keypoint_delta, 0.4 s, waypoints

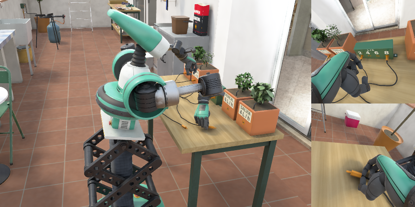R 288 753 1311, 19 98 -8, -36 -1 -93, 0, tips 17 37 106, 20 53 108, 7 44 65, -10 40 58, -21 40 53. L 239 567 1661, 15 98 -14, -65 -1 -76, 12, tips 18 -28 107, 17 -66 108, 7 -43 75, -10 -40 66, -21 -39 59. Base. Camera 758, 1 42 91, 100 -1 0

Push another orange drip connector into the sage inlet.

R516452480496501510504501507t502511495i502489493m500501498r499502498l500501499 L500500500496499497502499503t500501499i500499500m500500499l499500500 B500500500
